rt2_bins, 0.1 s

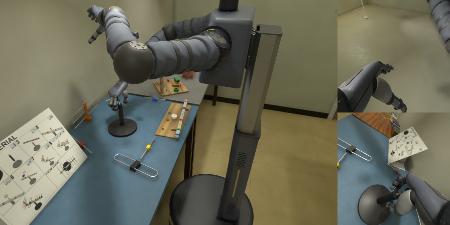R 523 82 138, 0 -1 -100, 39 92 -1, 37, tips 15 21 124, 24 72 125, 6 73 126, -10 40 66, -21 39 59. L 548 165 545, 79 -10 -61, -26 84 -48, 96, tips 15 12 123, 21 -106 124, 4 -106 125, -13 -107 122, -28 -104 102. Camera -51 993 792, 27 -79 -55, -95 -32 0

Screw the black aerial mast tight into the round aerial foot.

0 128 128 128 128 128 151 157 128 128 128 128 128 128 128 128 128 128 128 128 128 128 128 128 128 128 128 128 128 0 128 128 128 128 128 128 128 128 128 128 128 128 128 128 128
